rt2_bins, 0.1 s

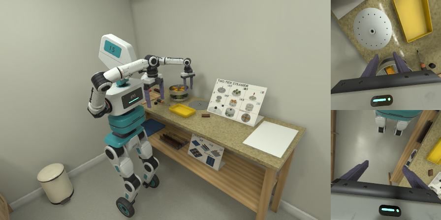R 371 -21 319, 0 0 -100, 0 100 0, 128. L 242 636 153, 0 1 -100, -53 -85 -1, 54. Base. Camera 1072 -848 800, -54 71 -45, 82 57 -9

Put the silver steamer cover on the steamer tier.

0 128 128 128 128 128 128 0 146 128 119 128 128 114 147 128 128 128
